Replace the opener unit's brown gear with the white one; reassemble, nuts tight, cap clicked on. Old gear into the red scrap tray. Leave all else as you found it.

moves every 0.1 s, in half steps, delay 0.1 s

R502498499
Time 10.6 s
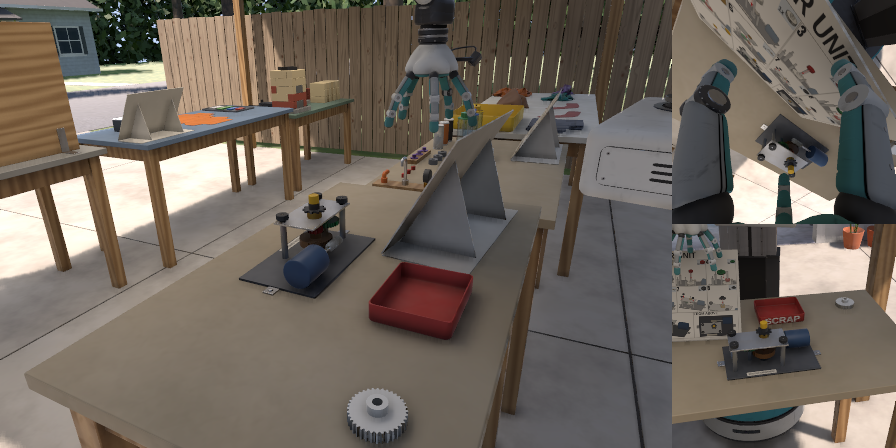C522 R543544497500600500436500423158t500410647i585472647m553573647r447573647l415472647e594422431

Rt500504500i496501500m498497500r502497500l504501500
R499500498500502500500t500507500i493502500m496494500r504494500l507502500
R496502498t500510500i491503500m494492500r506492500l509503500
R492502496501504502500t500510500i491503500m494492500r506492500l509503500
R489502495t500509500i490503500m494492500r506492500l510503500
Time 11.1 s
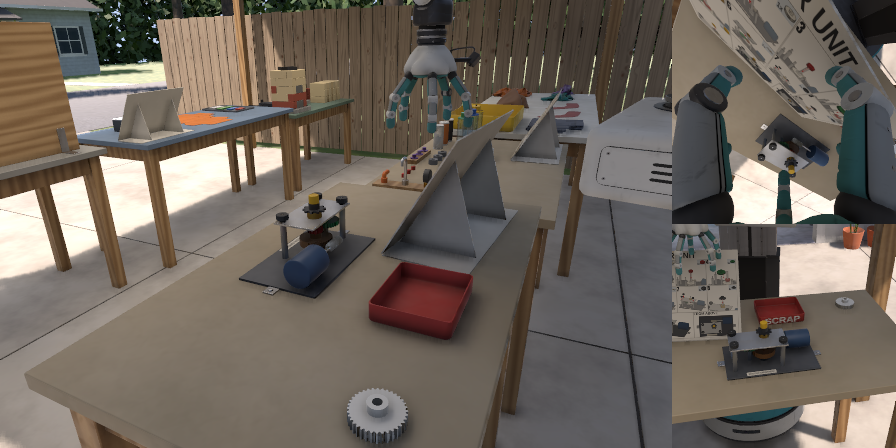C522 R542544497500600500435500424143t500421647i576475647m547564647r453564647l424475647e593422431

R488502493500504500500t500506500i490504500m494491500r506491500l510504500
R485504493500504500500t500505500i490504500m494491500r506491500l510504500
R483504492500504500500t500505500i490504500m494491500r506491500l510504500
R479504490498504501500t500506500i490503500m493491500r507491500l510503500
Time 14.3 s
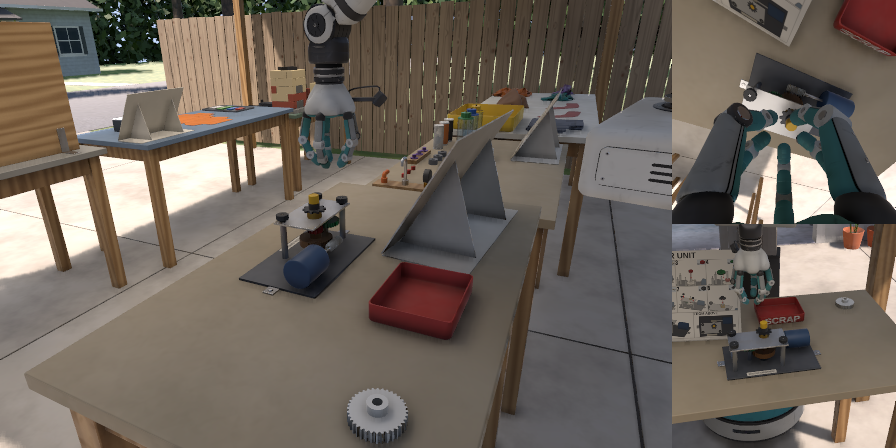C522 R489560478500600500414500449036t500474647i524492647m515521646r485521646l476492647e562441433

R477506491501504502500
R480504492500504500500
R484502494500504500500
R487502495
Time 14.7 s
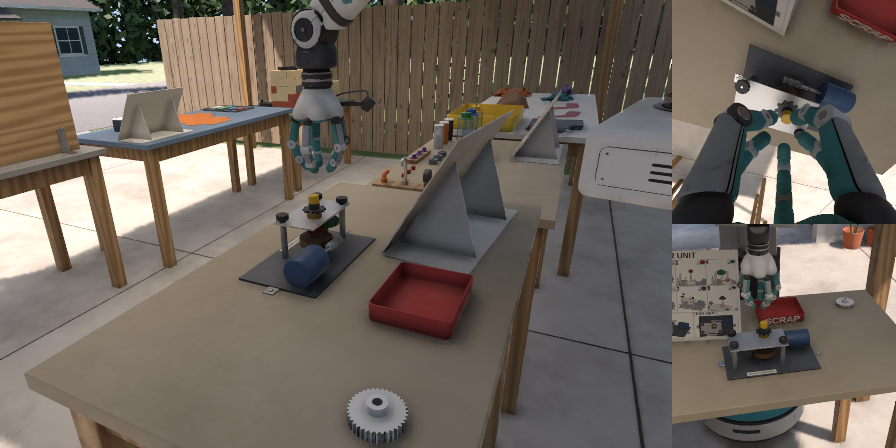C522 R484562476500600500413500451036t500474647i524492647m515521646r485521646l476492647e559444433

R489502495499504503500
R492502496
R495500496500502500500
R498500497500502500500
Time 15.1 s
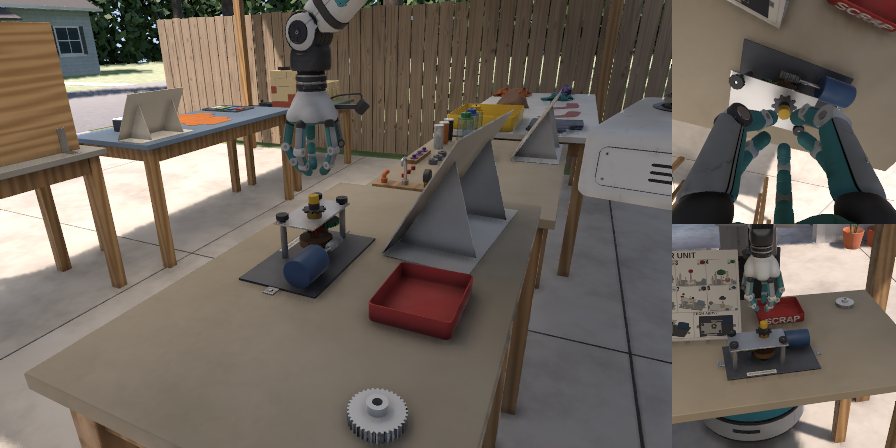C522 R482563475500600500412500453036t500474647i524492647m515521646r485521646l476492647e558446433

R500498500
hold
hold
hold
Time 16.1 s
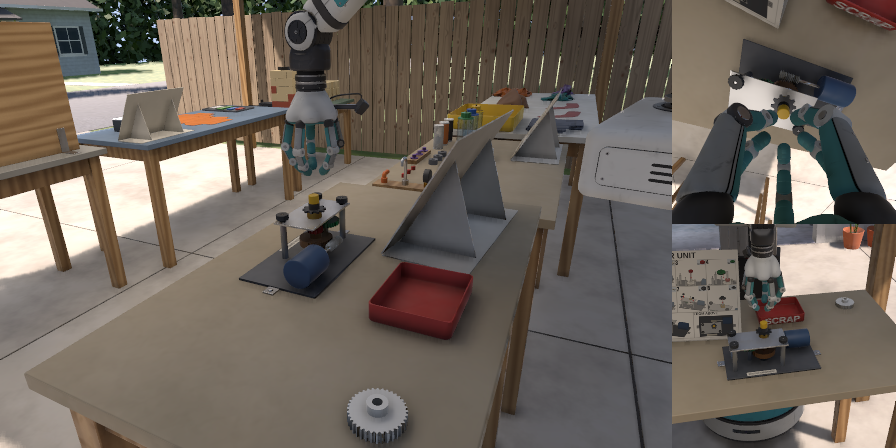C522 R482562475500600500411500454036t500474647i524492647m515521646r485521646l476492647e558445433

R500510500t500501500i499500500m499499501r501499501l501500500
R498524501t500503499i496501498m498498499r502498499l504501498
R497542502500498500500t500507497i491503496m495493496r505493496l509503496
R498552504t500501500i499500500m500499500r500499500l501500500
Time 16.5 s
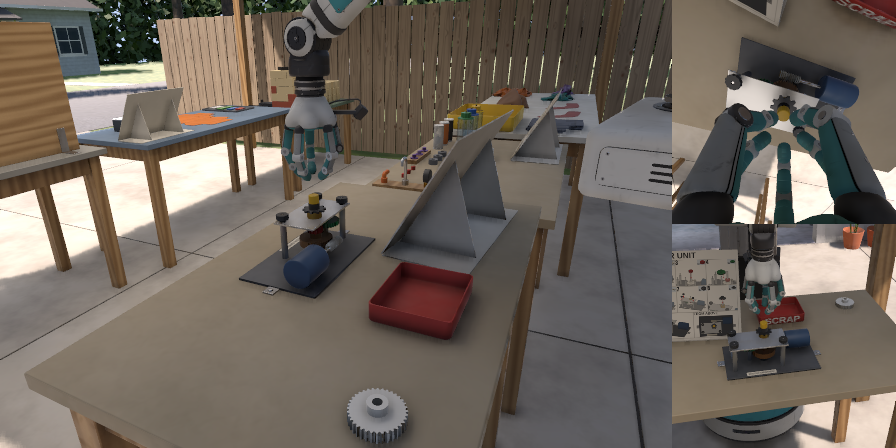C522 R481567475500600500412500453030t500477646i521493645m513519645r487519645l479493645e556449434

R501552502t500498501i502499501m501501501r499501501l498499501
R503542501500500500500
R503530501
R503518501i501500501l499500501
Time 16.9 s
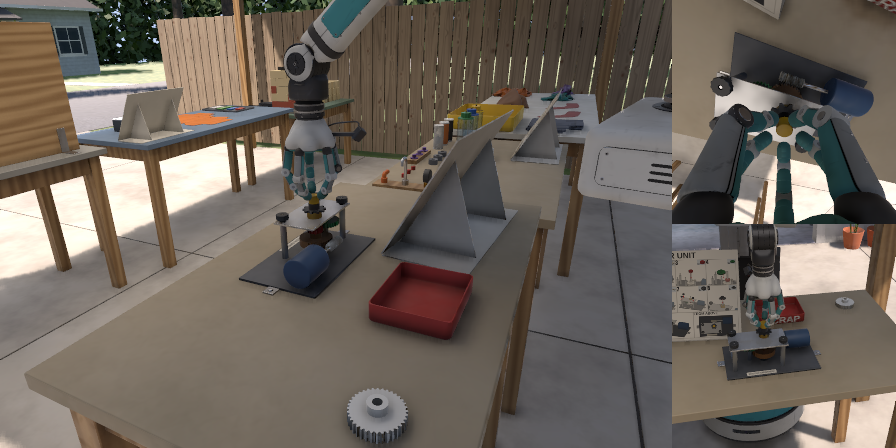C522 R481577475500600500412500453032t500476647i522492646m514519646r486519646l478492646e553454436

R504508499
hold
hold
Rt500502500i498501500m499500501r501500501l502501500
Rt500505500i495502500m498497501r502497501l505502500
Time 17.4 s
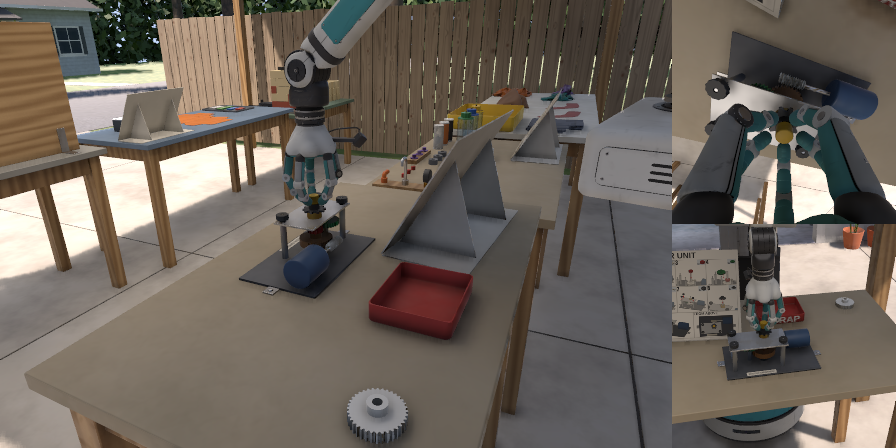C522 R481579475500600500412500453032t500476647i523493647m514519646r486519646l477493647e552454436

Ri495502500m497496500r503496500l505502500
Rt500505500i494502500m497495500r503495500l506502500
Rt500505500i494502500m496495500r504495500l506502500
Rt500505500i494502500m497495500r503495500l506502500
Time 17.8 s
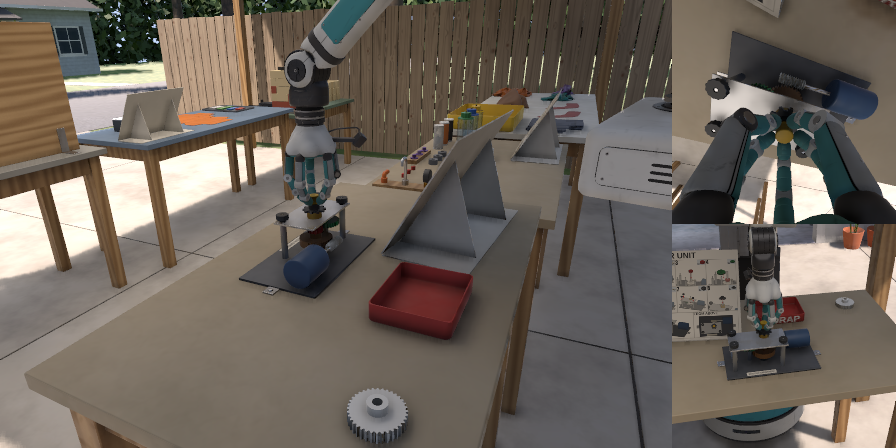C522 R481579475500600500412500453021t500482647i517495647m511515647r489515647l483495647e552454436

Rt500505500i499500499m499499499r504495499l502500499
Rt500503498i493502496m496495496r504495497l506502496
Rt500508495i486504492m492488492r508489492l514504492
Rt500513491i479507487m488483487r512484487l520506487
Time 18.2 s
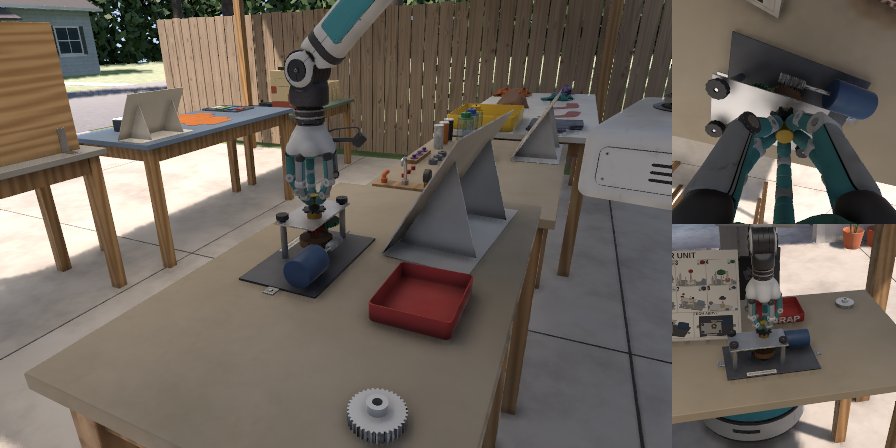C522 R481579475500600500412500453017t500484647i516495647m510514647r491513647l485495647e552455436

Rt500514492i479507487m487483488r512484487l520507488
R503496501l519507488
hold
Rm488483488
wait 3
R503494501
hold
hold
R503482501
R503470501
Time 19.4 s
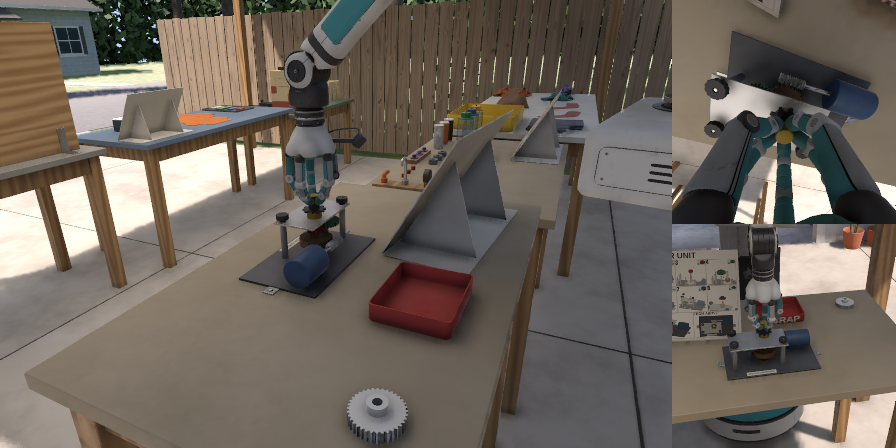C522 R481579475500600500412500453016t500484646i515495647m510513646r491512646l486495646e553454436

R503462498
R504466492m489483488l518508488
R502478474500502500500
R502492450
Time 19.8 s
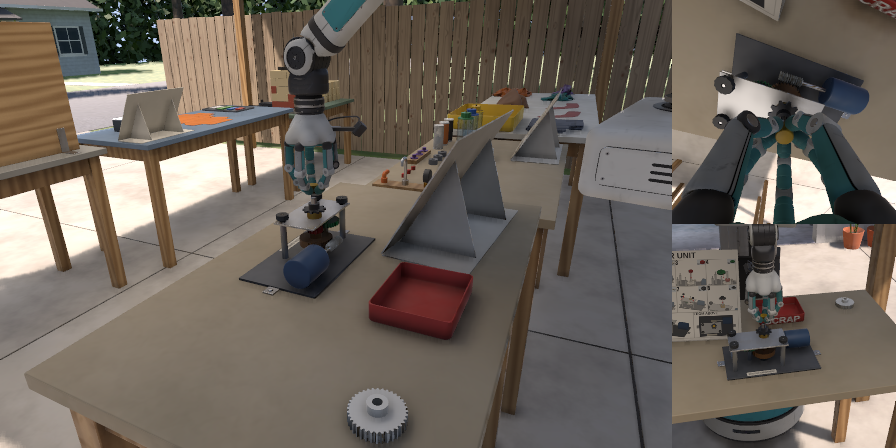C522 R481571474500600500412500453016t500484646i515495647m510513646r491512646l486495646e555450433

R502510426500502500500
R502520411500504500500
R502532404500504500500
R501534402500504500500
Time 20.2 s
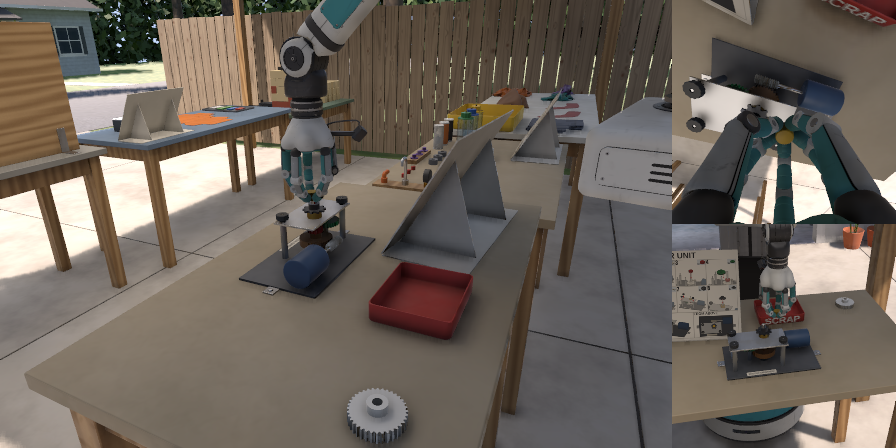C522 R480575458500600500411500455016t500485646i515495647m510513646r491513646l486495646e553447426

R503536401500504500500
R504536403498504501500
R504536403498504501500
R501536402500504500500
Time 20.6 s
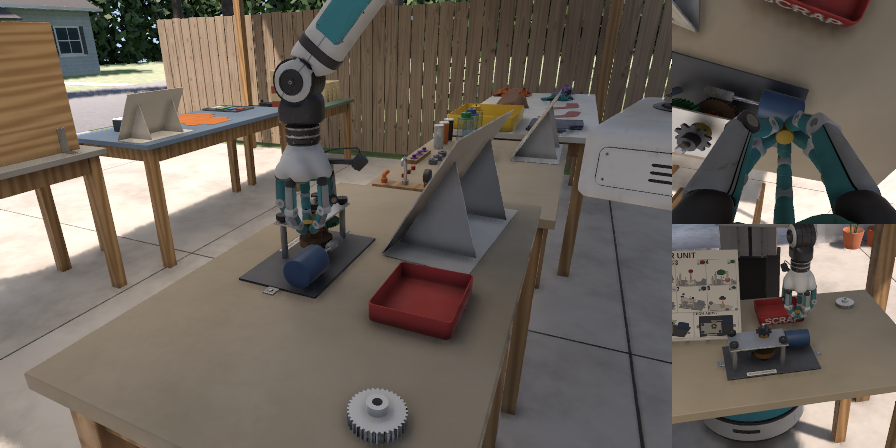C522 R480583437500600500409500458016t500485646i515495647m510513646r491513646l486495646e549448416

R503536401500504500500
R503538401498504501500m488484489r510484489l517508489
R501536402498504501500
R502536404498506501500
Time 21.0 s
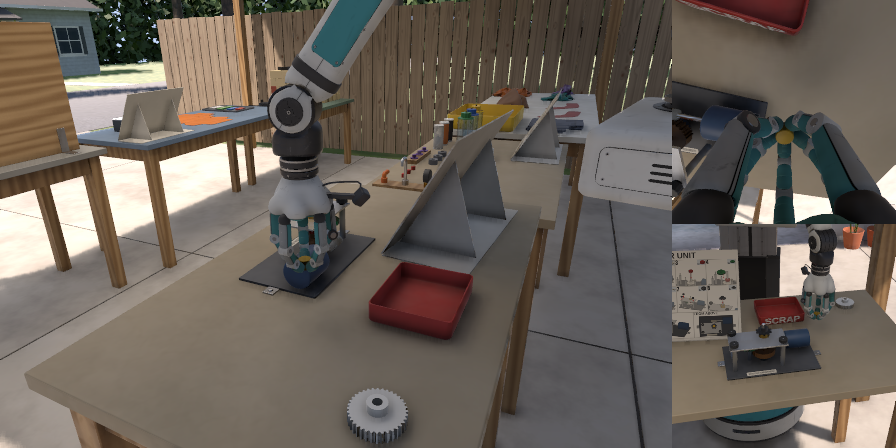C522 R480591416500600501408500461016t500485646i515495647m510513646r491513646l486495646e545451406

R502536404
R503536408500504500500
R501534417
R502532428498502501500
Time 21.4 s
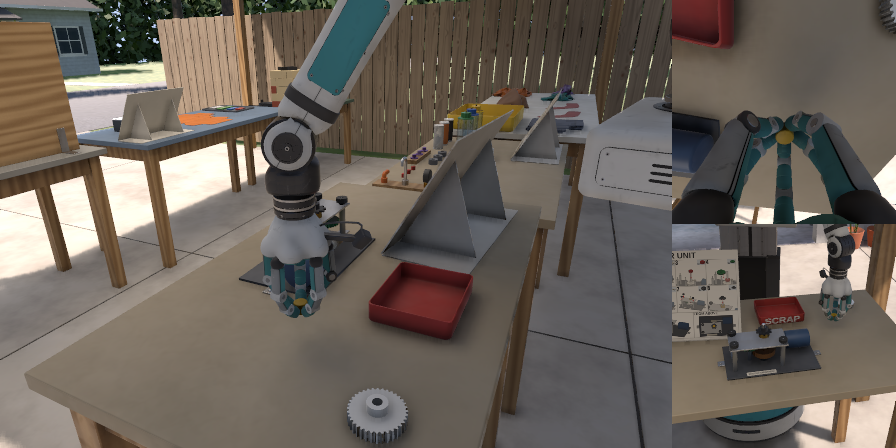C522 R479599396500600501407501464016t500485646i515495647m510513647r491513646l486495646e542457396

R504530446498504501500
R504528463
R501524480
R503518493t500510494i484505490m491487491r508488491l513506492
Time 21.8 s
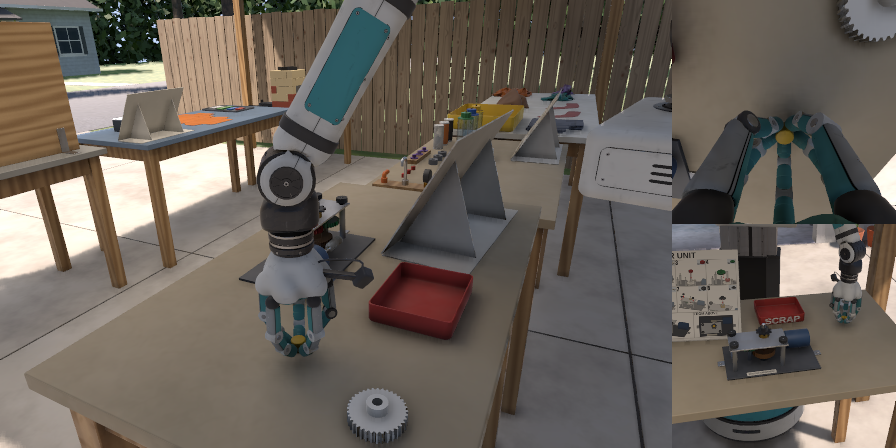C522 R479606385500600501406500466016t500485646i515495647m510513647r491513646l486495646e539462391

R503508501t500503498i494502497m497495497r503496497l505502497
Rt500499500i501500500m500501500r500501500l499500500
hold
R503498501t500499500m500501500r500500499
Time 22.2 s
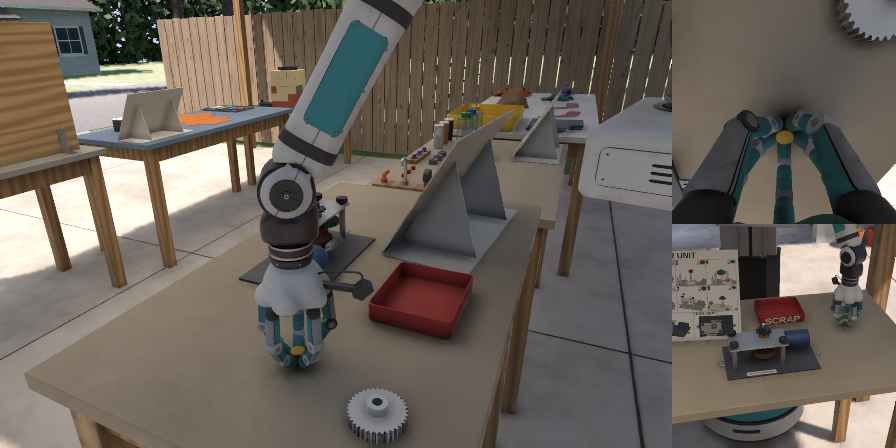C522 R479608385500600500406500466019t500483646i517495647m511515647r490514647l484495647e539462391

Ri500500499l499500500
Rt500497499i502499499m502502499r498502499l497499499
Rt500495500i506498500m503504500r496505500l494498500
R503498501i506498500m503504500
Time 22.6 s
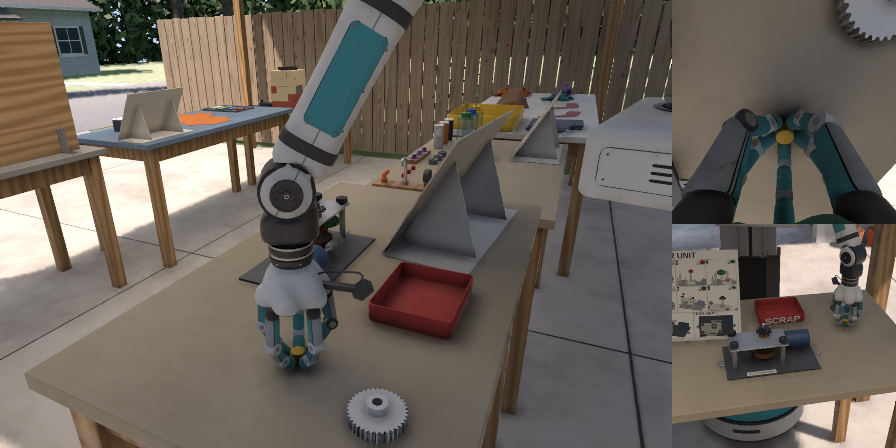C522 R479608385500600500406500466022t500481646i518495647m512516646r489515646l483494646e539463391

Ri503499500m502502500r498503501
hold
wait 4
R503500501
hold
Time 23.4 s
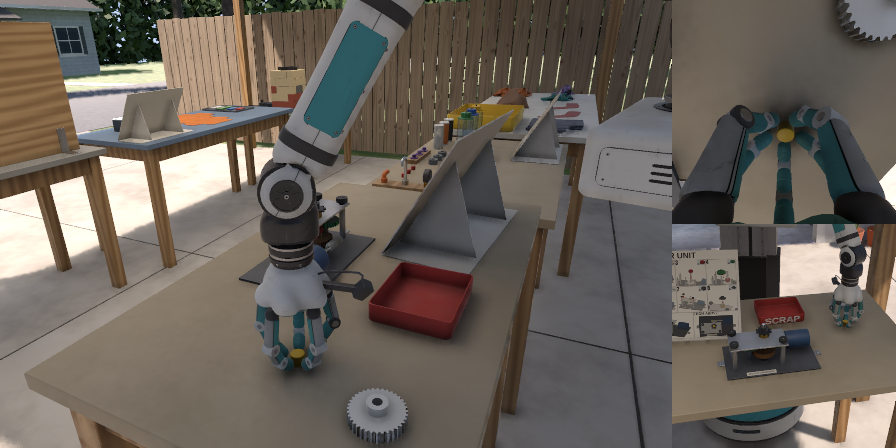C522 R479608385500600500406500466030t500478646i522493647m514519646r486519647l478493647e539463391

hold
hold
R502482499
R503466501t500501500i498500500m499499500r501498500l502500500
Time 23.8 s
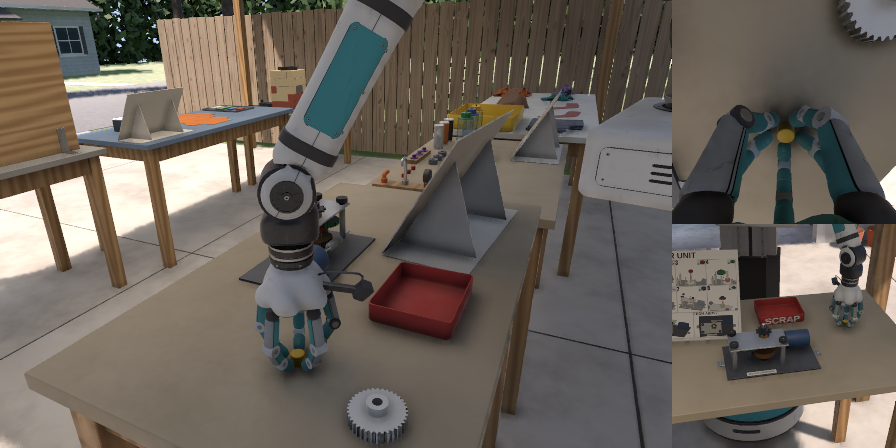C522 R479608385500600500406500466030t500478646i522493647m514519646r486519647l478493647e539462391

R503456512t500502499i496501498m498497498r502496498l504501498
R504452527t500506497i491503495m494492495r506491495l510503495
R502452552500498500500t500500501i499500500m499500500r501499500l501500500
R503456578500496500500t500503499i496501499m497497499r503496498l504502499
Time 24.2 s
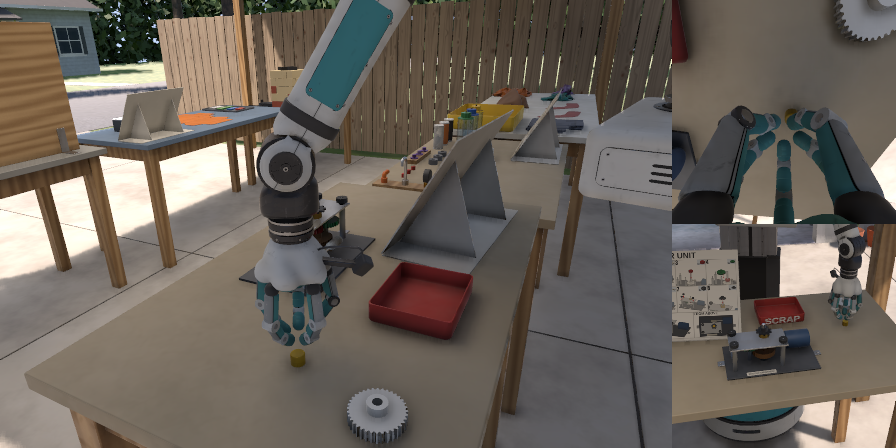C522 R479598391500600500406500465019t500481645i516495644m510514644r490513644l484495644e543455394

R503460597500496500500t500506498i492502497m495494497r505493496l508503497
R504460601500496500500t500498501i503499502m502502502r498503502l497499502
R505460603500496500500
R503460604502496499500
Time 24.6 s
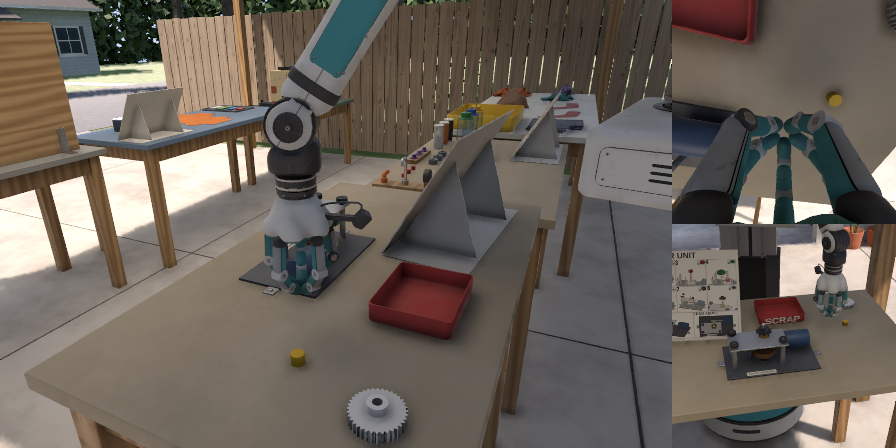C522 R480590412500600500407499462021t500480646i517494645m511515645r490514645l483495645e546450406

R503462604502496499500l496499501
R502462603500494500500
R503462604500494500500r499501500
R503462604
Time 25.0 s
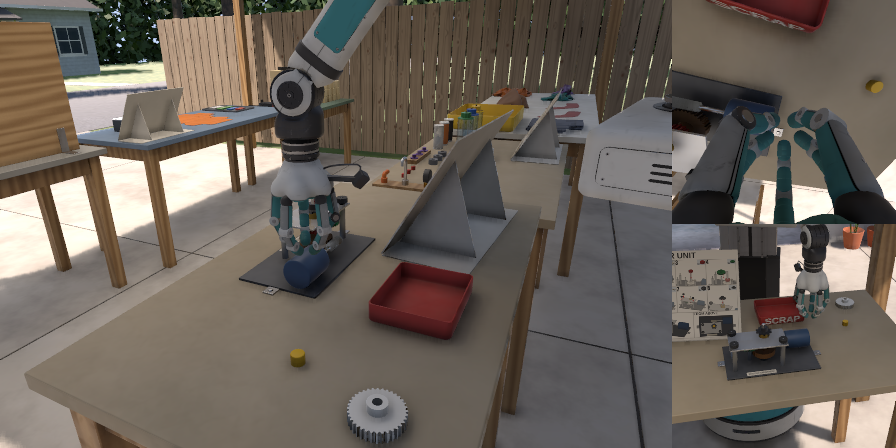C522 R480582434500600499409500458027t500478647i520493647m513517647r488517647l480494647e550447416

R503462604502496499500
R503462604502496499500
R502464603501496502500
R504466599501496502500
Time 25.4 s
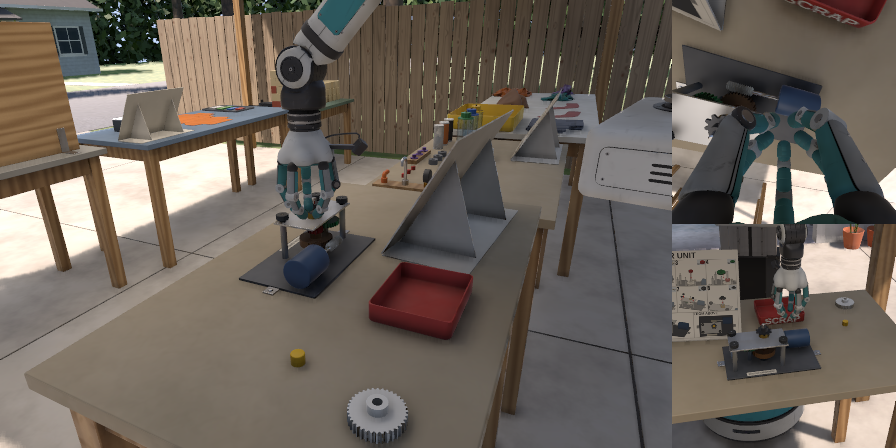C522 R480575456500600500410500456027t500478647i520493647m513517647r487517647l480494647e553447426

R505474589500496500500
R501484577500496500500
R501502558
R503520539502498499500
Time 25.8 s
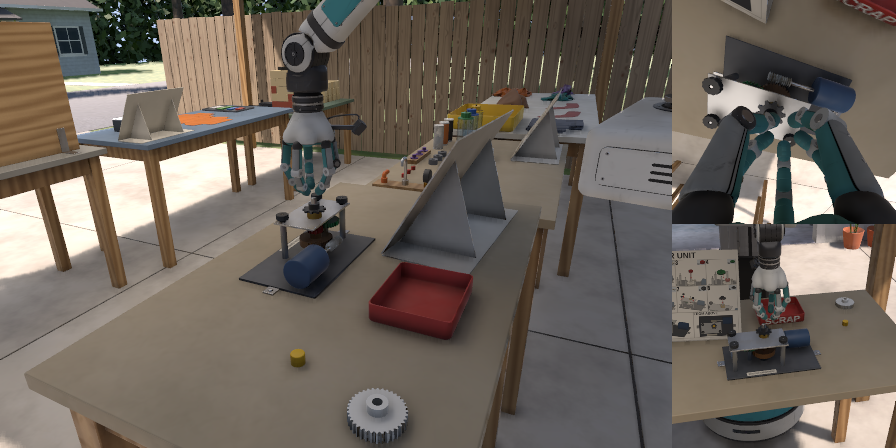C522 R481572473500600499411500454027t500478647i520493647m513517647r487517647l480494647e554450433

R505534521
R505542507
R503534501501500502500
R502520499t500502500i498501500m499499500r501498500l502500500
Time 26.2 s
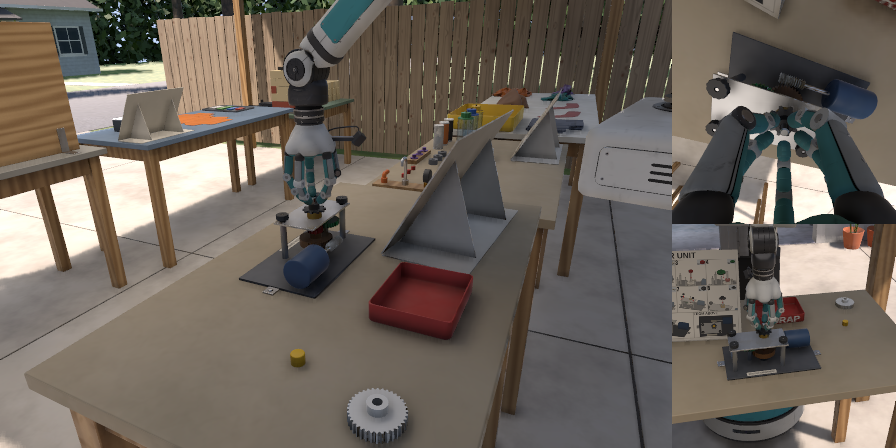C522 R481580475501600500412500453027t500478647i520493647m513517647r487517647l480494647e552455436

R504510499t500505500i495502500m497496500r503496500l505501500
R504506499t500505500r503496500
Rt500506500i495502500m497496500r503495500l505502500
Rt500501499i498500499m499499499r501499499l501501499
